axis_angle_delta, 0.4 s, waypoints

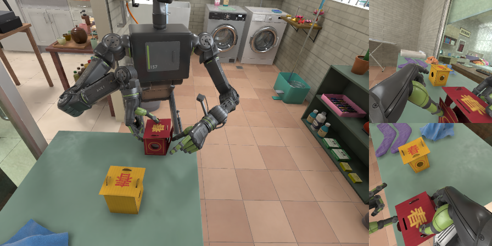R 431 -122 101, 25 66 -71, 46 -72 -51, 52, tips 15 1 125, 15 93 125, 6 43 74, -10 40 66, -21 39 60. L 532 -46 102, -2 -87 -50, -89 25 -39, 72, tips 15 12 123, 15 -106 123, 6 -44 74, -10 -40 66, -21 -39 60. Base. Camera 1010 -165 619, -73 24 -64, 26 96 6

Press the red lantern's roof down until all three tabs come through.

right position: 0.0 0.0 0.0; gripper: 5.1; thumb: 0.0 0.0 0.0; index: 0.1 -0.1 0.0; middle: 0.0 0.0 0.0; ring: 0.0 0.0 0.0; little: 0.0 0.0 -0.1
left position: 0.0 0.0 0.0; gripper: 7.1; thumb: 0.0 0.0 0.0; index: 0.0 0.0 0.1; middle: 0.0 0.0 0.0; ring: 0.0 0.0 0.0; little: 0.0 0.0 0.0
base: 0.0 0.0 0.0
